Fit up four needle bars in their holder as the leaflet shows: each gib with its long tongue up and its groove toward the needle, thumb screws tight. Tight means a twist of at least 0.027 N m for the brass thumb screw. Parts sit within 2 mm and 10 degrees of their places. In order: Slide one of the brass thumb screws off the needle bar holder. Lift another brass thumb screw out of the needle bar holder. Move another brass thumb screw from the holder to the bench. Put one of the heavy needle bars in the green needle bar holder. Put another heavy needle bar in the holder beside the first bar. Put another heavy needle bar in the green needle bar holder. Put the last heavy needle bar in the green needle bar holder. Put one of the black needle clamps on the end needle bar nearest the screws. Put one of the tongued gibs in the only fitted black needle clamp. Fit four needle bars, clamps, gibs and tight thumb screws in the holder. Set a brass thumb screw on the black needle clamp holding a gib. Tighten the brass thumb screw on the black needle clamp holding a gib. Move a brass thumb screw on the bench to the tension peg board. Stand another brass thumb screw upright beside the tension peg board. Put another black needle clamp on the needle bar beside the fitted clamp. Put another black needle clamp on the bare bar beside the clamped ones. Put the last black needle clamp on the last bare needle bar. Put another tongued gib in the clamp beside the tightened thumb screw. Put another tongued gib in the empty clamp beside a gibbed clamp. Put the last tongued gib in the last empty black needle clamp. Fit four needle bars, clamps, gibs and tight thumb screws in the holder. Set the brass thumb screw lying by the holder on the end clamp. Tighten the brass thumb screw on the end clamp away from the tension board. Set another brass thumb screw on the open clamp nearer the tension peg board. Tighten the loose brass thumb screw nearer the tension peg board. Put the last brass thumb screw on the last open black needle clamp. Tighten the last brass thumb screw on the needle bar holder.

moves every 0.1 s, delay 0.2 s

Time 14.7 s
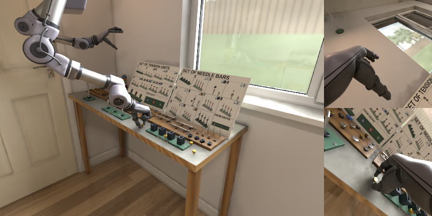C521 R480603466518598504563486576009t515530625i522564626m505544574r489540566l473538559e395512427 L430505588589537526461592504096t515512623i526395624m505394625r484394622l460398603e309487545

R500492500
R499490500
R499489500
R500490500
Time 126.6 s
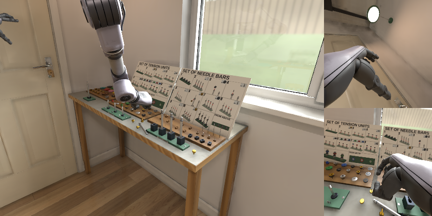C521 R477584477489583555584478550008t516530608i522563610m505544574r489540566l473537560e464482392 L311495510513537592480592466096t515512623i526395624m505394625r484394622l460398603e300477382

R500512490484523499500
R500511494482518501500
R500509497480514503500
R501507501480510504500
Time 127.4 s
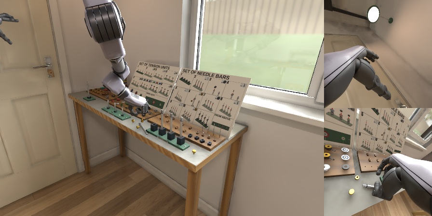C521 R478593470507599512599492509008t516530608i522563610m505544574r489540566l473537560e461491401 L311495510513537592480592466096t515512623i526395624m505394625r484394622l460398603e300477382

R501518501
R500518500
R500515500
R500511501
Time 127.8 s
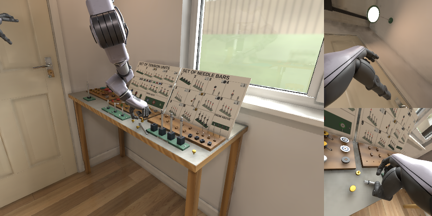C521 R478600470503600501600496508008t516530608i522563610m505544574r489540566l473537560e462495408 L311495510513537592480592466096t515512623i526395624m505394625r484394622l460398603e300477382

R500507500
hold
R500500500
hold
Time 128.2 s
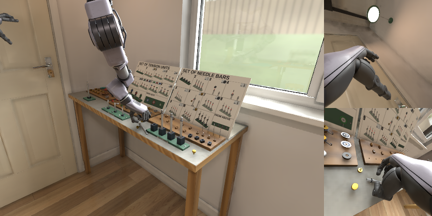C521 R478604470503600502600496508008t516530608i522563610m505544574r489540566l473537560e460498410 L311495510513537592480592466096t515512623i526395624m505394625r484394622l460398603e300477382

hold
hold
R500503500
R500505500
R500508500
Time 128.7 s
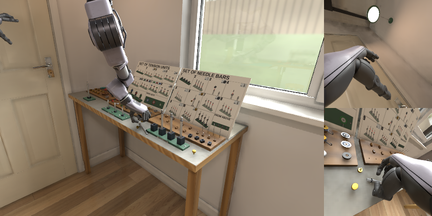C521 R478604470503600502600496508008t516530608i522563610m505544574r489540566l473537560e460498410 L311495510513537592480592466096t515512623i526395624m505394625r484394622l460398603e300477382

R500509499
R500508499
R500506500
R500505501
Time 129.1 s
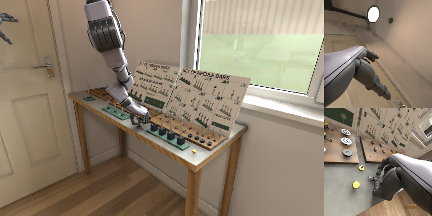C521 R478607470503600502600496508008t516530608i522563610m505544574r489540566l473537560e459499411 L311495510513537592480592466096t515512623i526395624m505394625r484394622l460398603e300477382

hold
R500501500
hold
hold
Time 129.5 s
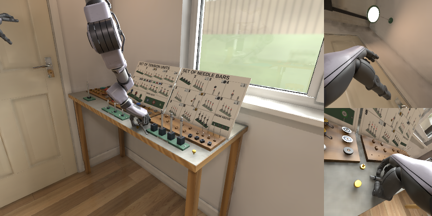C521 R478609470503600502600496508008t516530608i522563610m505544574r489540566l473537560e458500413 L311495510513537592480592466096t515512623i526395624m505394625r484394622l460398603e300477382

hold
Rt500504500i500496500
Rt500506500i500495500
Rt500505500i500495500
Ri500495500
Rt500502500
Rt500502500
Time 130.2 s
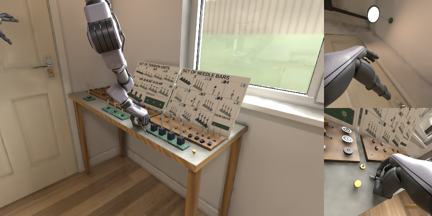C521 R478609470503600502600496508001t516535608i522558610m505544574r489540566l473537560e458500413 L311495510513537592480592466096t515512623i526395624m505394625r484394622l460398603e300477382

Rt500500499i500498498
Rt501503498i500495497m500500497r500500498l500501498
Rt501506496i499493495r500500497l500500497
Rm500500497
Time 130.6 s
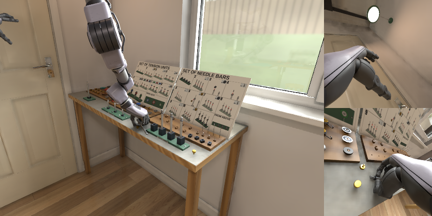C521 R478609470503600502600496508000t515535608i522556610m505544574r489540566l473537560e458500413 L311495510513537592480592466096t515512623i526395624m505394625r484394622l460398603e300477382

Rt501508497i499493497m500500497r500500497l500500498
Rm500500497r500500497l500500498
Rt501507498m500500497l500500498
Rm500500497r500500497l500500498
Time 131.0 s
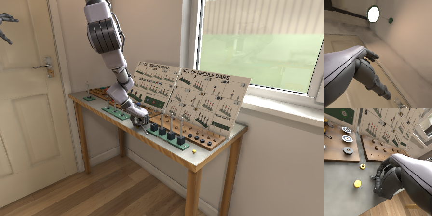C521 R478609470503600502600496508000t515536607i522554609m505544571r489540563l473537557e458500413 L311495510513537592480592466096t515512623i526395624m505394625r484394622l460398603e300477382

Rt501505498m500500497l500501498
R500500500501500501500t501504498i499495497m500500497r500501497l500501498
R500498500502500501500t501503499m500500497r500501497l500501498
R500495501504500502500i499496498l500501498
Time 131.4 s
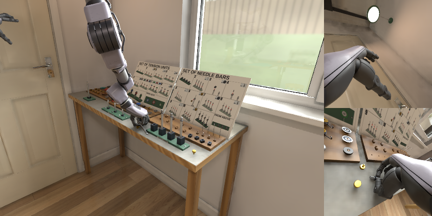C521 R478609470503600502600496508000t515537608i521554609m505544567r489540559l473538554e458500413 L311495510513537592480592466096t515512623i526395624m505394625r484394622l460398603e300477382

R500493501507500503500m500501499r500501499
R500492501509500504500l500501499
R499491500510500504500t501503499l500501500
R499491500511500505500i500497498m500500501r500500501l500500501
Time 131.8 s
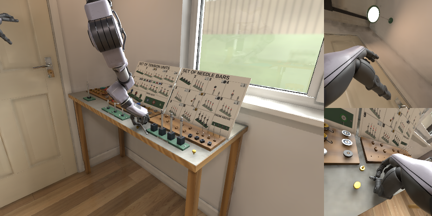C521 R478607471501600508600499508000t515536608i521554610m505544564r488542556l472539552e460498410 L311495510513537592480592466096t515512623i526395624m505394625r484394622l460398603e300477382

R500491499510500505500t501502499
R500493499508500504500m500499502r500500502
Rl500500501
Rt501503499
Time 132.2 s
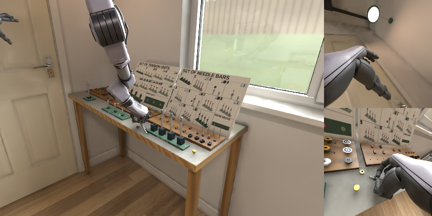C521 R477603471494597522600504508000t515536608i521554610m505545564r488542557l472539552e463493405 L311495510513537592480592466096t515512623i526395624m505394625r484394622l460398603e300477382

hold
hold
R501498500501499506500
R502495499503498511500
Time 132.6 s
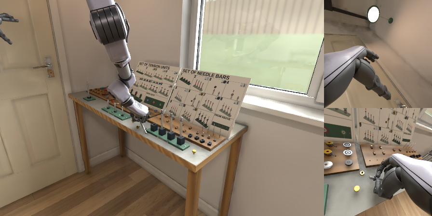C521 R477602471493596526600505508000t515536608i521554610m505544566r488542559l472539553e464492404 L311495510513537592480592466096t515512623i526395624m505394625r484394622l460398603e300477382

R503491498507498511500
R501489498511499508500
R500489497513500507500
R502489496514502507500
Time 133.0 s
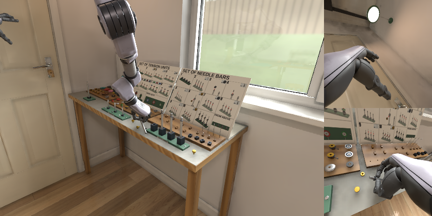C521 R477600471481593533598517511000t515536608i521554610m505544566r488542559l472539553e470488403 L311495510513537592480592466096t515512623i526395624m505394625r484394622l460398603e300477382

R505490495515505506500
R507490494516509506500
R509491493516511506500
R510491492516513505500
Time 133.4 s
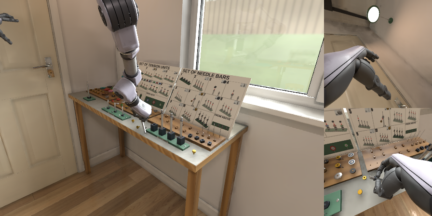C521 R478595470475582552597523510000t515536608i521554610m505544566r488542559l472539553e473483399 L311495510513537592480592466096t515512623i526395624m505394625r484394622l460398603e300477382

R510492491516515504500
R509492490517516503500
R508493489517517502500
R507494488517517501500
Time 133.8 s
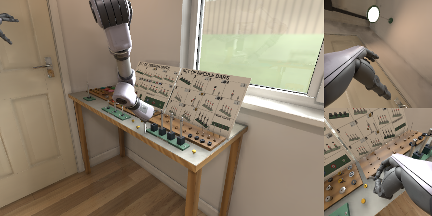C521 R483591468482566573596529498000t515536608i521554610m505544566r488542559l472539553e468482394 L311495510513537592480592466096t515512623i526395624m505394625r484394622l460398603e300477382

R506495488516517500500
R504496489516517499500
R503496489515517498500
R501497488514517497500
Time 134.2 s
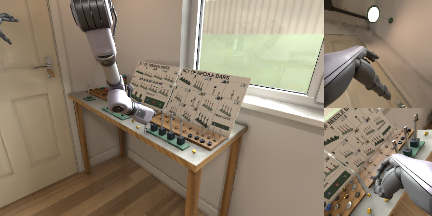C521 R486587463500546589593532483000t515536608i521554610m505544566r488542559l472539553e457485391 L311495510513537592480592466096t515512623i526395624m505394625r484394622l460398603e300477382

R501498488513517497500
R499499490512515497500
R499499491511514496500
R498499492510512496500
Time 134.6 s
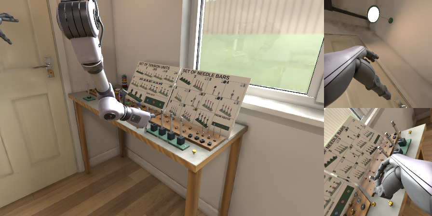C521 R488585458523528593589533468000t515536608i521554610m505544566r488542559l472539553e446490394 L311495510513537592480592466096t515512623i526395624m505394625r484394622l460398603e300477382

R498500493509512496500
R497500493508512496500
R497499495507510497500
R497498496505509497500
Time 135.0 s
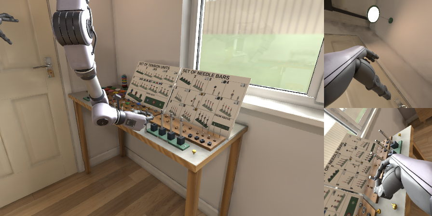C521 R487585455540513591584533458000t515536608i521554610m505544566r488542559l472539553e439495399 L311495510513537592480592466096t515512623i526395624m505394625r484394622l460398603e300477382

R498494496504510497500
R499489497503512498500
R500486499502513499500
R501484500501514499500
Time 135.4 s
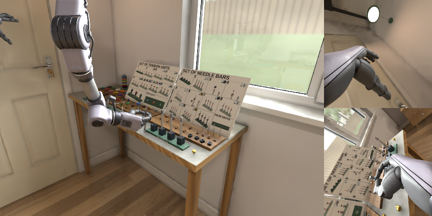C521 R487582453553504584579533448000t515536608i521554610m505544566r488542559l472539553e436498402 L311495510513537592480592466096t515512623i526395624m505394625r484394622l460398603e300477382

R503483501501513499500
R506484502501512499500
R508486504501511499500
R509488505501510499500
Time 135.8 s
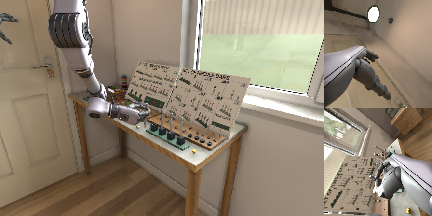C521 R488576452569503573568533435000t515536608i521554610m505544566r488542559l472539553e436497400 L311495510513537592480592466096t515512623i526395624m505394625r484394622l460398603e300477382

R510493506501508500500
R512497506501507500500
R512500506500505499500
R510501505500504499500
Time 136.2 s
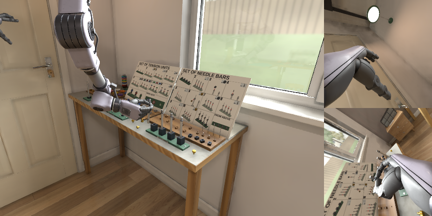C521 R492572454578502563559534426000t515536608i521554610m505544566r488542559l472539553e439497401 L311495510513537592480592466096t515512623i526395624m505394625r484394622l460398603e300477382

R507502503
R504502502
hold
hold
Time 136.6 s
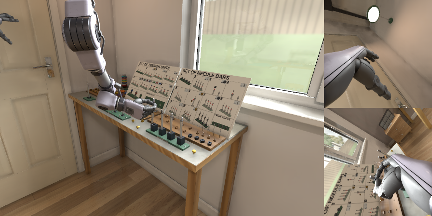C521 R496572455581501559555533424000t515536608i521554610m505544566r488542559l472539553e443499404 L311495510513537592480592466096t515512623i526395624m505394625r484394622l460398603e300477382

R500500500
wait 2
R500501500497500496500
R500502500495500493500
R499502501496500494500
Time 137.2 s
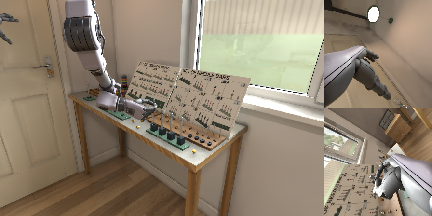C521 R496572455581501559555533424000t515536608i521554610m505544566r488542559l472539553e443499405 L311495510513537592480592466096t515512623i526395624m505394625r484394622l460398603e300477382

R500501500
hold
hold
hold
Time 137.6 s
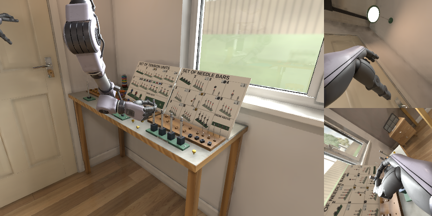C521 R496573455581498559558525422000t515536608i521554610m505544566r488542559l472539553e442501408 L311495510513537592480592466096t515512623i526395624m505394625r484394622l460398603e300477382

R500502499
R500504499
R499504500
R500504501
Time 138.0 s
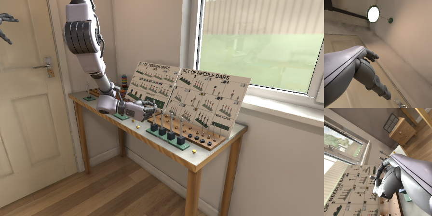C521 R496574455581498559558525422000t515536608i521554610m505544566r488542559l472539553e442501408 L311495510513537592480592466096t515512623i526395624m505394625r484394622l460398603e300477382

R500503500
hold
hold
R500501500
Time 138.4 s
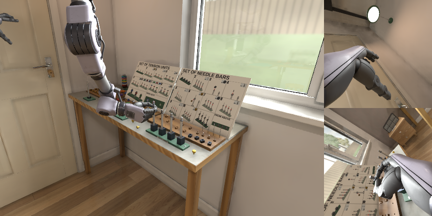C521 R496575455581498559558525422000t515536608i521554610m505544566r488542559l472539553e441502410 L311495510513537592480592466096t515512623i526395624m505394625r484394622l460398603e300477382

R500503500
R500506501
R500507501
R500507500
R500506500
